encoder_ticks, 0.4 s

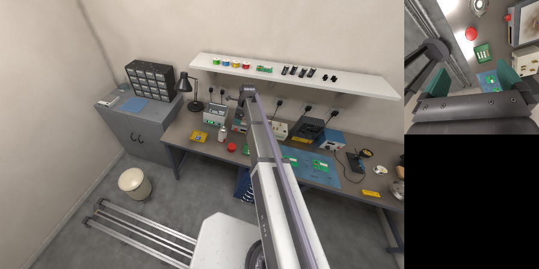R joints -16 140 139 0 -90 -65, 702 184 335, 0 0 -100, 99 -17 0, 94. Torso joints 898. Base. Camera 28 195 924, 61 21 -76, 32 -95 0
1868,140,139,2047,1022,1313,94,898,0,0,2048

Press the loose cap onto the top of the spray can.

1868,140,138,2047,1023,1313,94,850,0,0,2048
